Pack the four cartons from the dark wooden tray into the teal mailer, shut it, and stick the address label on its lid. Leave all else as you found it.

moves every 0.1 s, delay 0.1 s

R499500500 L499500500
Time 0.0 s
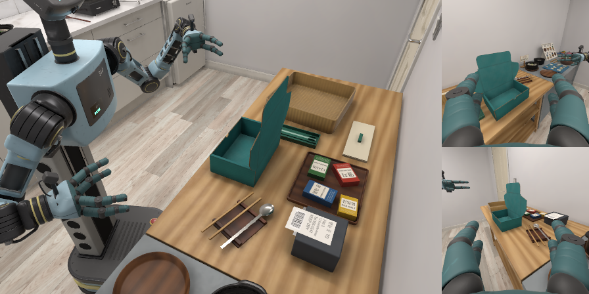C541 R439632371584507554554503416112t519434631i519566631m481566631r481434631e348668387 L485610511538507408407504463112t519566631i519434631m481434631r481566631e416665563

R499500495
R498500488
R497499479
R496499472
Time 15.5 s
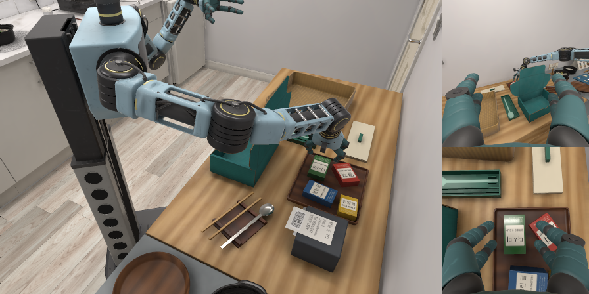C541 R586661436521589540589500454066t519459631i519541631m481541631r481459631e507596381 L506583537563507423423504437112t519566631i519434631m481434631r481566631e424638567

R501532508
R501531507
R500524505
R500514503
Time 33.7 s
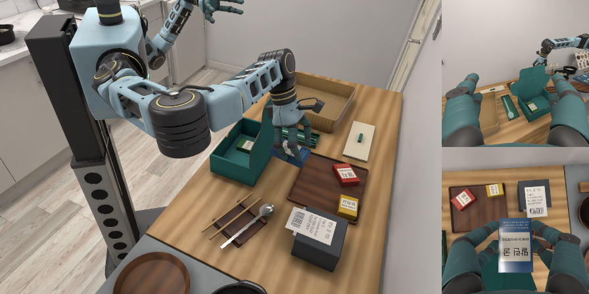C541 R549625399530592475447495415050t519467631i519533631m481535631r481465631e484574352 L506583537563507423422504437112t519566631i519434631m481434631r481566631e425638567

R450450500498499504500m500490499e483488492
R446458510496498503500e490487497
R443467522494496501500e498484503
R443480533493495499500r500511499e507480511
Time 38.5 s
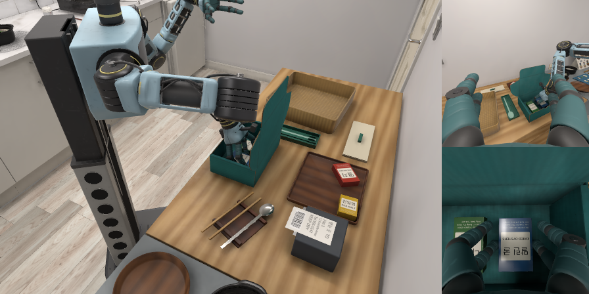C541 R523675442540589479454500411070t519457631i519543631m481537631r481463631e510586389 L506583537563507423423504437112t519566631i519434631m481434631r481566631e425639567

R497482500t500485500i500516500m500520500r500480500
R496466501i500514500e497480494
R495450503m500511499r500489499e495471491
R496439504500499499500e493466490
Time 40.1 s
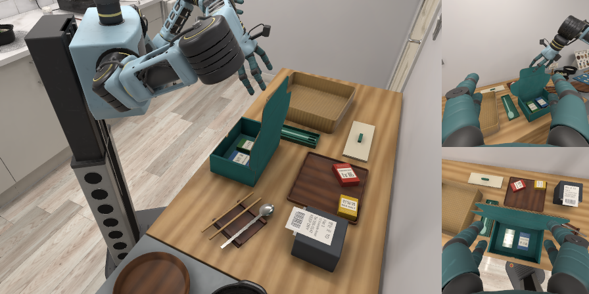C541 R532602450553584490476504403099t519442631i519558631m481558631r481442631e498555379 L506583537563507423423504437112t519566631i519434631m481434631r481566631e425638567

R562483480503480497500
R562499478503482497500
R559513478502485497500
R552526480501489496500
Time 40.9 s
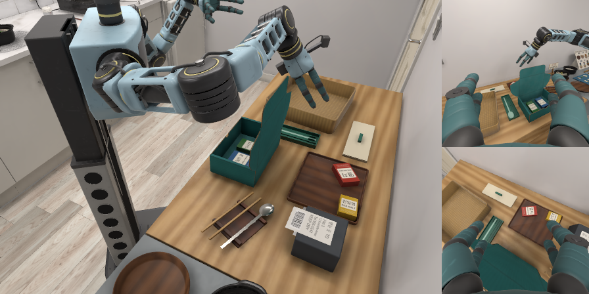C541 R567608439557581510506508400100t519442631i519558631m481558631r481442631e497567367 L506583537563507423423504437112t519566631i519434631m481434631r481566631e425638567

R529549488498499496500e507516503
R529549488498499496500
R529550488498499496500
R528549488499499496500
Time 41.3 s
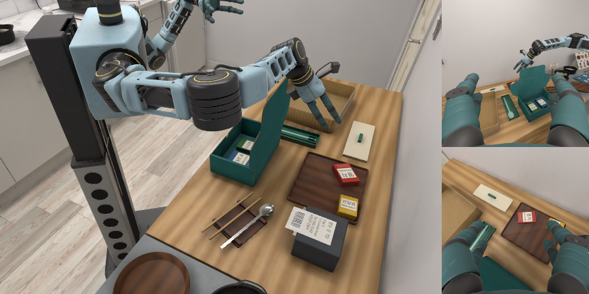C541 R578624435561579509508505400100t519442631i519558631m481558631r481442631e499573368 L506583537563507423423504437112t519566631i519434631m481434631r481566631e425638567

R528549488499499496500
R528549488498499496500
R528550488498499496500
R528549488498499496500
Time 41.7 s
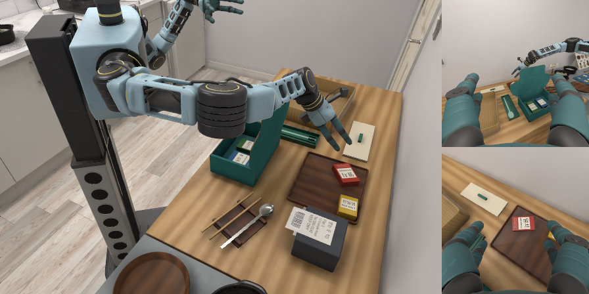C541 R588640431564577508509503400100t519442631i519558631m481558631r481442631e502579371 L506583537563507423423504437112t519566631i519434631m481434631r481566631e425638567

R528549488499499496500
R525544489499499496500
R520536491499499497500e508516518
R513525494e506512514
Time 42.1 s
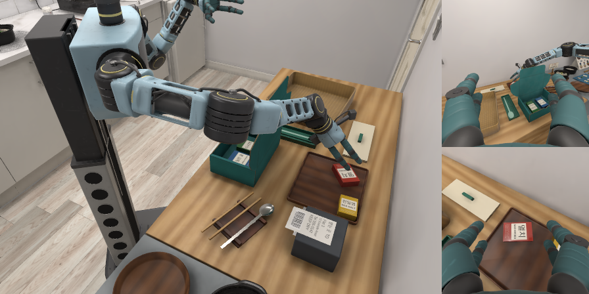C541 R598655428566574508511501401100t519442631i519558631m481558631r481442631e506587376 L506583537563507423423504437112t519566631i519434631m481434631r481566631e425638567

Re504507509
R501506499500500499500
hold
hold
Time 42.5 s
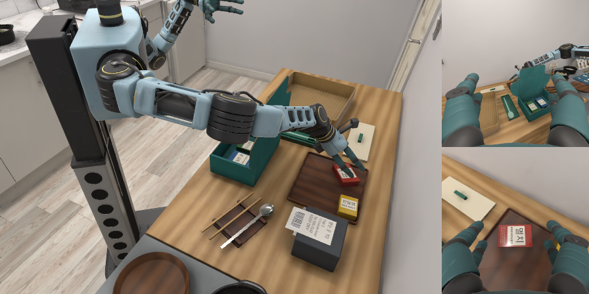C541 R601660427567573508511500401100t519442631i519558631m481558631r481442631e507590379 L506583537563507423423504437112t519566631i519434631m481434631r481566631e425639567

hold
hold
hold
R499500500
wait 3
R503508501
R507516502
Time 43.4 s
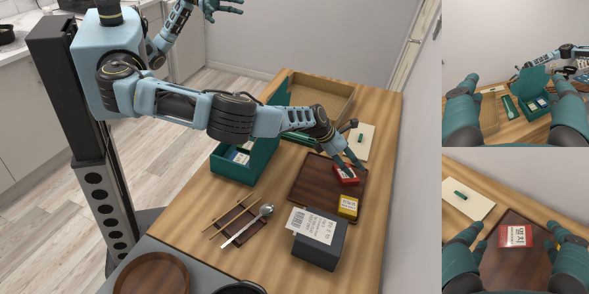C541 R601660427568573508511500401100t519442631i519558631m481558631r481442631e507590379 L506583537563507423423504437112t519566631i519434631m481434631r481566631e425639567

R512526502
R514530502
R512528501
R507523501
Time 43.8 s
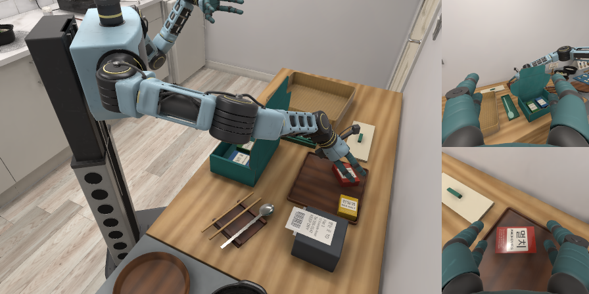C541 R604668427567574508511501401100t519442631i519558631m481558631r481442631e509595385 L506583537563507423423504437112t519566631i519434631m481434631r481566631e425639567

R503513500
hold
R499501499
hold
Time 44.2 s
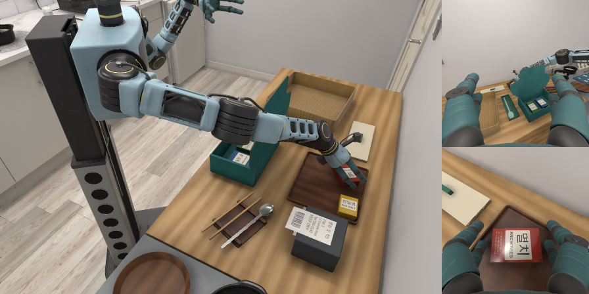C541 R607674428567573508511501401100t519442631i519558631m481558631r481442631e509599389 L506583537563507423423504437112t519566631i519434631m481434631r481566631e425639567

hold
R499501499t500511500i500489500m500489500r500510500
Rt500505501i500494501m500494501r500506501
R499501500t500504500i500496500m500496500r500504500
Rt500504500i500496500m500496500r500505500
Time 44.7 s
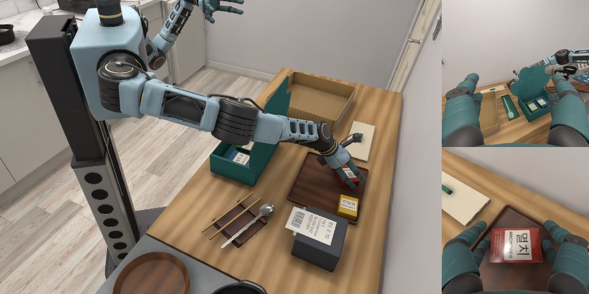C541 R607674428568573508511500401087t519449631i519552631m481552631r481448631e509600390 L506583537563507423423504437112t519566631i519434631m481434631r481566631e425639567

Rt500504500r500504500
Rt500504500m500496500r500504500
Rt500501500
Rt500504501i500493501m500492501r500508501
Rt500507501i500488501m500486501r500514501
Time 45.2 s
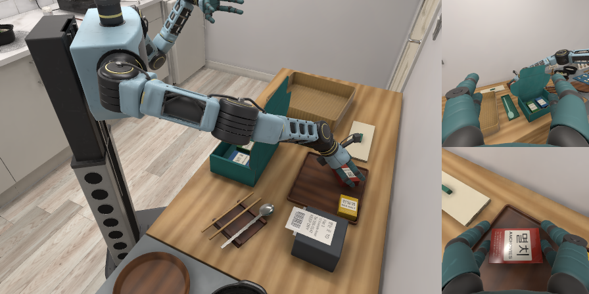C541 R607675428568573508511500401080t519452631i519548631m481549631r481451631e509600390 L506583537563507423423504437112t519566631i519434631m481434631r481566631e425639567

Rt500507500i500488500
R498493499i500492500
R498481500t500495499i500508499m500499499r500501499
R493465502500498500500i500510499
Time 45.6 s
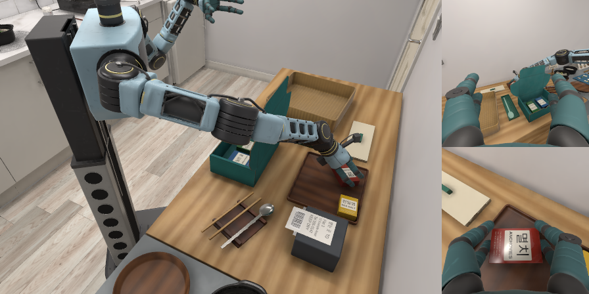C541 R607674428568573508511500401062t519459632i519537632m481548632r481452632e509600390 L506583537563507423423504437112t519566631i519434631m481434631r481566631e425639567

R485451505500496500500
R476443508500493500500m500497500r500503500e492463469
R469439512500492500500
R465438514501490500500m500496500
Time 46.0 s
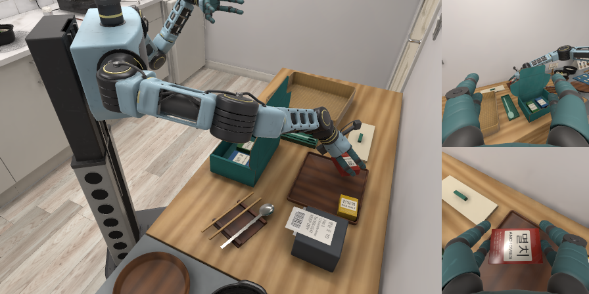C541 R603661429567573510515500401077t519453631i519546631m481549631r481451631e508591382 L506583537563507423422504437112t519566631i519434631m481434631r481566631e425639567

R463438515501490500500r500504500
R463438515501489500500m500495501r500504501
R463438515501489500500r500505501
R463438515501489500500
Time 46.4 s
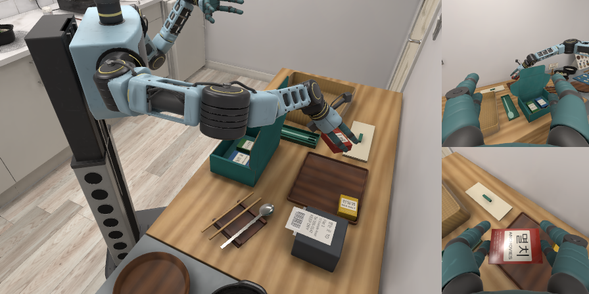C541 R592640434566573518525501403078t519453631i519547631m481549630r481451631e503581371 L506583537563507423422504437112t519566631i519434631m481434631r481566631e424638566

R463438515500489500500m500495501
R464438516500489500500r500506500e485478487
R464438516500489501500m500494500
R463439516501489501500
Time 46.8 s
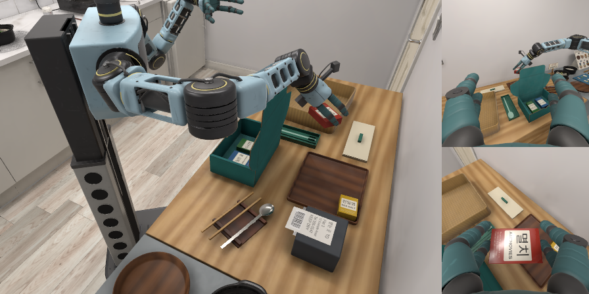C541 R580620439564572527537501407078t519453631i519547631m481549631r481451631e497574365 L506583537563507423422504437112t519566631i519434631m481434631r481566631e425638567

R461440517500489500500
R456445519499488500500m500493500r500507501
R451453523497487499500
R445466527496485498500
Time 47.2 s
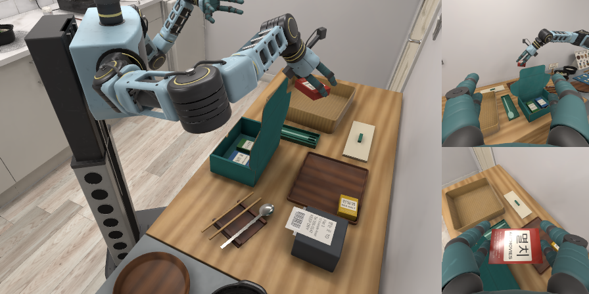C541 R567600445560572534548501413078t519453631i519547631m481548631r481451631e493568362 L506583537563507423422504437112t519566631i519434631m481434631r481566631e425638567

R440481530494484497500m500493501r500508501e495485502
R438497532492484496500
R438511533491485495500m500492501
R441524532491485495500
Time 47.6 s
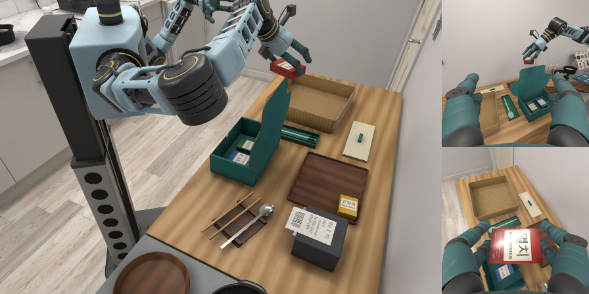C541 R548592455557572540562494422078t519453631i519547631m481549631r481452631e491563362 L506583537563507423422504437112t519566631i519434631m481434631r481566631e425638567

R446536529492485496500r500508500
R455546523494485498500r500509500
R466556516497486500500e510512505
R478562509500487502500m500491500e509521501
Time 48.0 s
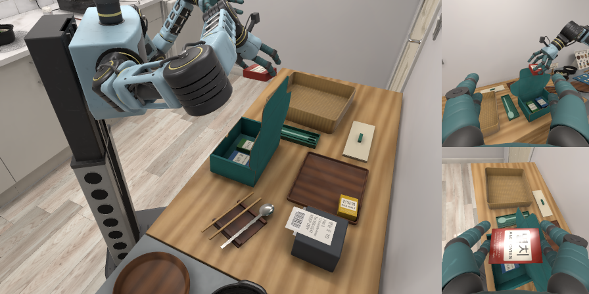C541 R530602465554573542574483435078t519453631i519547631m481548631r481452631e493562365 L506583537563507423423504437112t519566631i519434631m481434631r481566631e425638567

R490565502502489504500e506527493
R500566496504490506500r500509500e503534489
R507566491506492507500m500490500e499536486
R511565489506493507500
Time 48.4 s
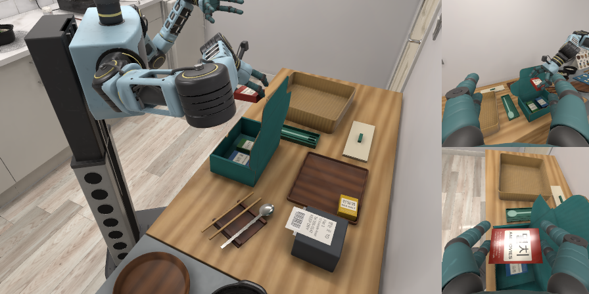C541 R525624467545574549582486445078t519453631i519547631m481548631r481452631e496570365 L506583537563507423423504437112t519566631i519434631m481434631r481566631e425638567

R511564489506493507500r500510500
R510557490505494506500m500490501
R508546492505495504500
R506530494503497503500r500511501
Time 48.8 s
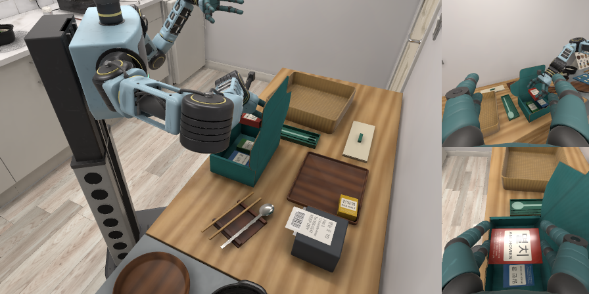C541 R529645464535574558588497452078t519453631i519547631m481548631r481452631e495581361 L506583537563507423423504437112t519566631i519434631m481434631r481566631e425638567

R503515496
hold
Rm500489500
hold
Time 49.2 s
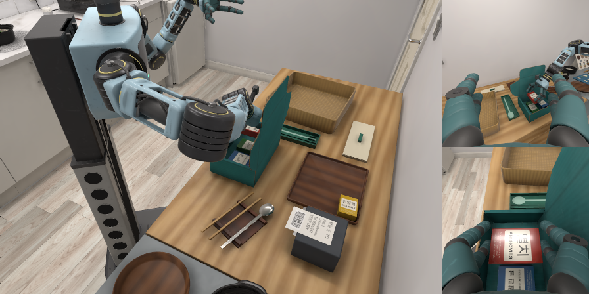C541 R530653463531573561589500454078t519453631i519547631m481548631r481452631e495584361 L506583537563507423423504437112t519566631i519434631m481434631r481566631e425638567

Rm500488500
Rr500511500
Rr500512500
R499506500
R499516502
R500529503e507514508
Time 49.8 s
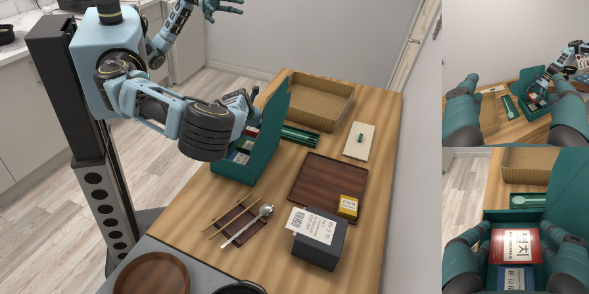C541 R530654463531573560589500454078t519453631i519547631m481548631r481452631e495585361 L506583537563507423423504437112t519566631i519434631m481434631r481566631e425638567

R501539504m500488500e509520511
R501541503r500512500e508523512
R500535502e506520510
R499523500r500513500
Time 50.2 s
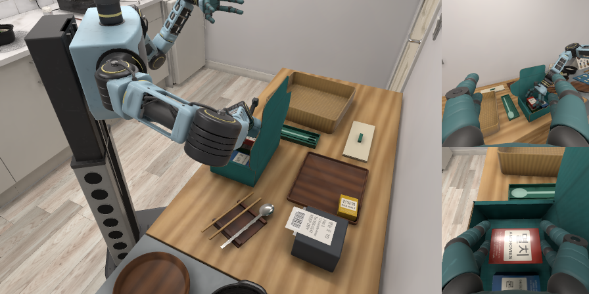C541 R531666465531573560589500454078t519453631i519547631m481548631r481452631e498591364 L506583537563507423423504437112t519566631i519434631m481434631r481566631e425638567

Rm500487500
hold
R499500500
hold
hold
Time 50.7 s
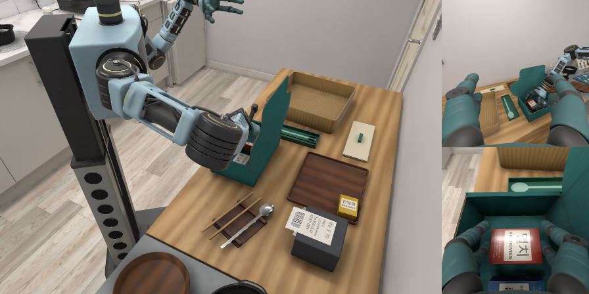C541 R531670465531573561589500454078t519453631i519547631m481548631r481452631e499594365 L506583537563507423423504437112t519566631i519434631m481434631r481566631e425638567

Rt500499500i500501500r500512500
R499499499t500490500i500510500m500497502r500503502
R498498498m500499502r500501502
Rm500500502r500500502
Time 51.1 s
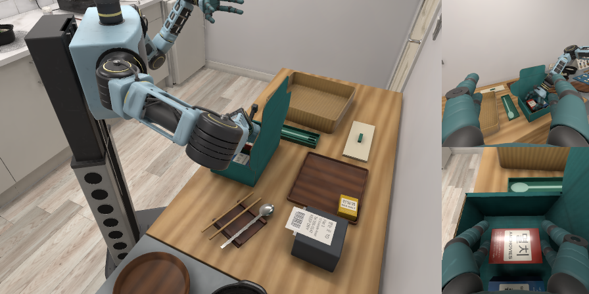C541 R531670465531573560589500454087t519448631i519551631m481549631r481451632e499594365 L506583537563507423423504437112t519566631i519434631m481434631r481566631e425638567

Rm500501502r500499502
Rm500502501r500498501
Rm500503500r500497500
Rm500505498r500495498
Rm500505498r500495498
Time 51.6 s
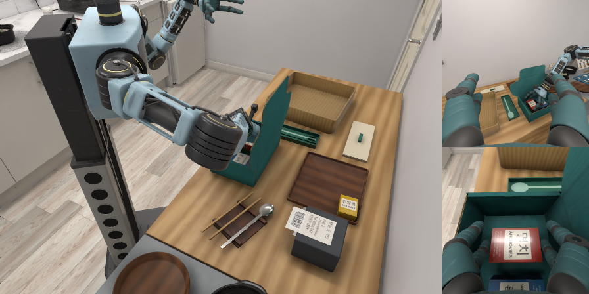C541 R531670464531573560589500454097t519443631i519557631m481551633r481449633e498594365 L506583537563507423423504437112t519566631i519434631m481434631r481566631e425638567

R499493498t500505500i500495500m500500498r500499498
R497482496m500498499r500502499
R495466493500501500500t500505500i500495500m500496500r500503500
R493450491500503500500i500496500r500503500
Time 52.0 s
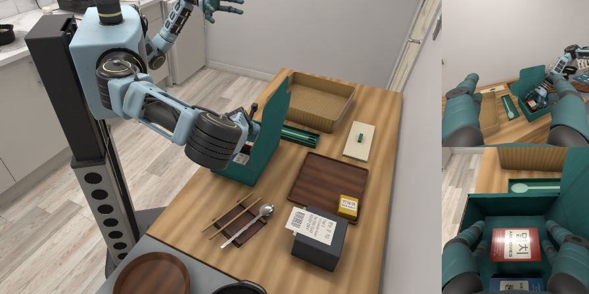C541 R531668464531573560589500454091t519447631i519554631m481553631r481446631e498593364 L506583537563507423423504437112t519566631i519434631m481434631r481566631e425638567

R490439491499508500500t500506501i500491501m500491501r500509501e486472484
R488432494497515501500t500502500i500497500m500498500r500502500e490472489
R486430498496520501500t500499500i500501500m500500499e497470499
R486429500495523502500t500498499m500503499
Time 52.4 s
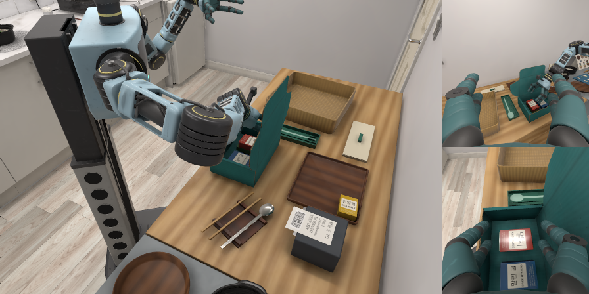C541 R528650461536574557585500447079t519452632i519547632m481547632r481452632e494584359 L506583537563507423422504437112t519566631i519434631m481434631r481566631e425638567

R486429500495524501500
R486429499495524502500
R488431497495524501500
R493434494496524502500e502459520
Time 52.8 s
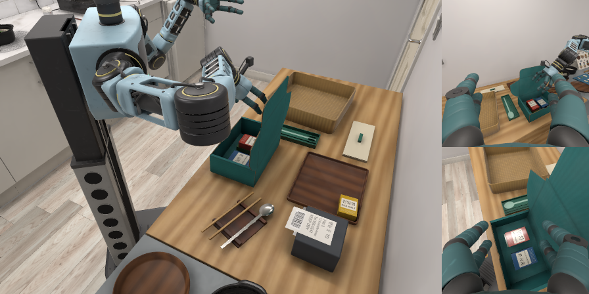C541 R524627460548577542568498427084t519450631i519550631m481550631r481450631e495574362 L506583537563507423423504437112t519566631i519434631m481434631r481566631e425638567

R502440489498524502500
R513447483500525502500
R525456476503524501500
R537466469506524501500
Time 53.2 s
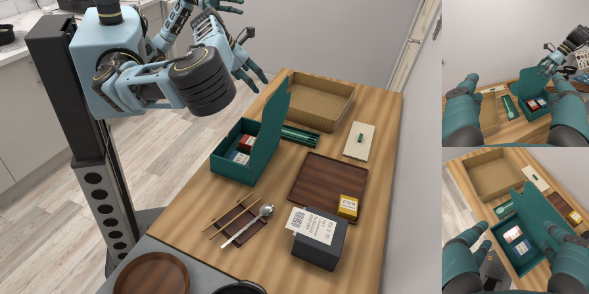C541 R524606457555580525545497411085t519450631i519550631m481550631r481450631e494562367 L506583537563507423423504437112t519566631i519434631m481434631r481566631e425638567

R546477463508523500500
R551487459508521501500
R551499458507520501500
R550509459505518501500e495512488
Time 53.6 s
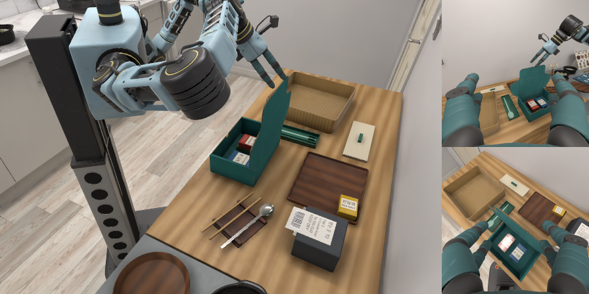C541 R538597446559579516520505402085t519450631i519550631m481550631r481450631e491563363 L506583537563507423423504437112t519566631i519434631m481434631r481566631e425638567

R546520461503516501500
R541528464502513502500
R535535467501511503500
R532539469499510503500
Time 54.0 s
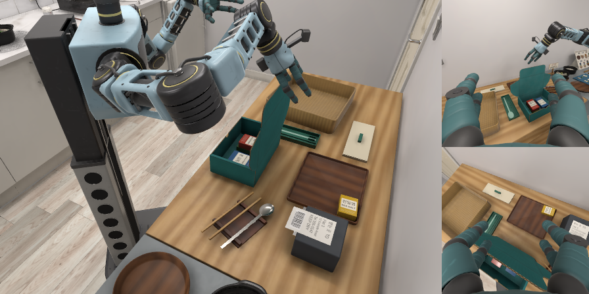C541 R555602433559580509501510401085t519450631i519550631m481550631r481450631e490567359 L506583537563507423423504437112t519566631i519434631m481434631r481566631e425638567

R529541470498509503500
R528543472498508503500
R527543472498508503500
R528543472498508503500
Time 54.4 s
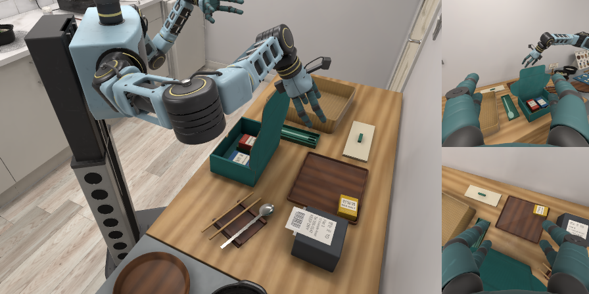C541 R565615423556583502490509401085t519450631i519550631m481550631r481450631e491572358 L506583537563507423423504437112t519566631i519434631m481434631r481566631e425638567

R528543472498508503500e509510507
R528543472498508503500e511509510
R527543473499508503500
R527542473499508504500
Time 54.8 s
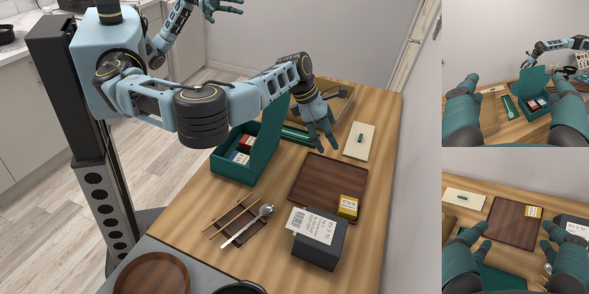C541 R575629414552585495481506402085t519450631i519550631m481550631r481450631e494576360 L506583537563507423423504437112t519566631i519434631m481434631r481566631e425638567

R527542473499508504500
R528542472498508503500
R528543472498508503500
R527543473498507503500
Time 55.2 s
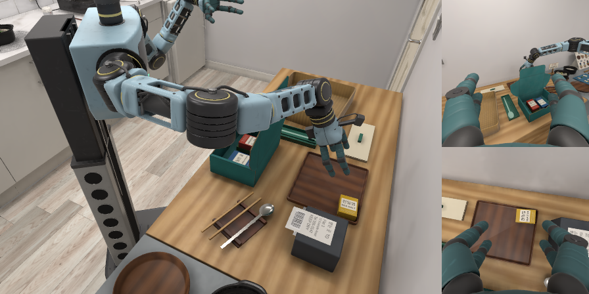C541 R585643404547588489471504404085t519450631i519550631m481550631r481450631e498580365 L506583537563507423423504437112t519566631i519434631m481434631r481566631e425638567

R524538476498506503500
R519531480498505502500
R513521487499504501500
R506512493
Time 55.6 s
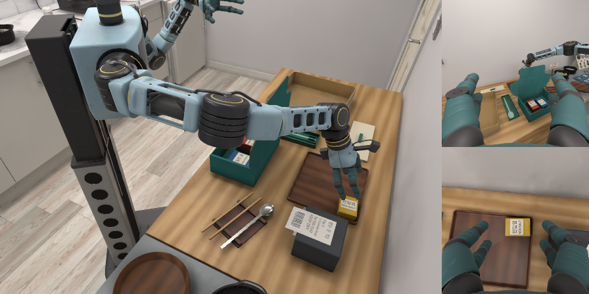C541 R593657396542589484463501407085t519450631i519550631m481550631r481450631e503586372 L506583537563507423423504437112t519566631i519434631m481434631r481566631e425638567

hold
hold
hold
R503508499
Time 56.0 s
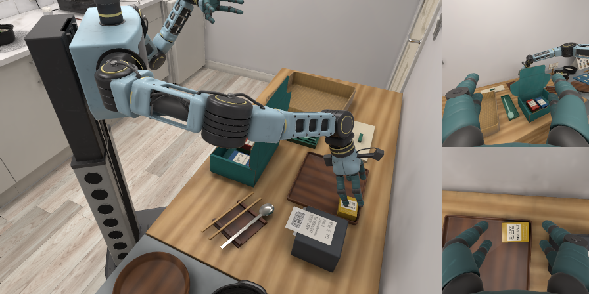C541 R595660394542589483461500408085t519450631i519550631m481550631r481450631e505588374 L506583537563507423423504437112t519566631i519434631m481434631r481566631e425638567

R506518497500499500500
R509529496
R510534495
R508532496
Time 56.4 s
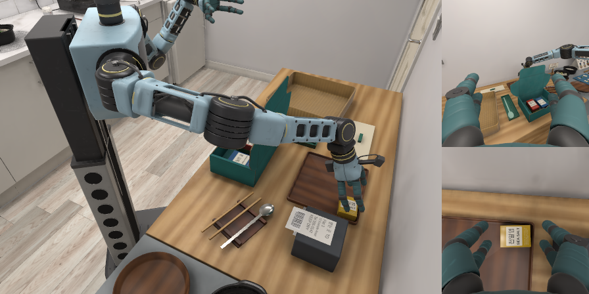C541 R598666393541589483462500408085t519450631i519550631m481550631r481450631e506591377 L506583537563507423423504437112t519566631i519434631m481434631r481566631e425638567

R505525497
R502515498
hold
hold
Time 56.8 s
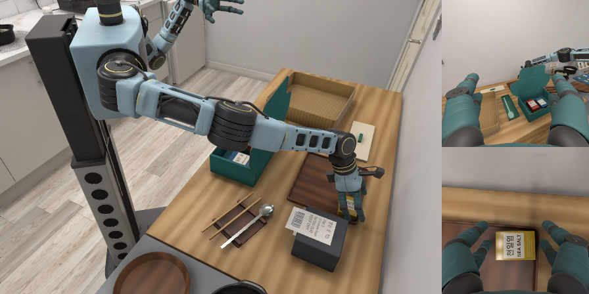C541 R600674392541589483462500407085t519450631i519550631m481550631r481450631e507597382 L506583537563507423423504437112t519566631i519434631m481434631r481566631e425638567

hold
R498501500t500506501i500495500m500493501r500505500
Ri500489500m500489501r500510500
R498502500t500506500m500495500
Rt500504500i500496500m500496500r500504500
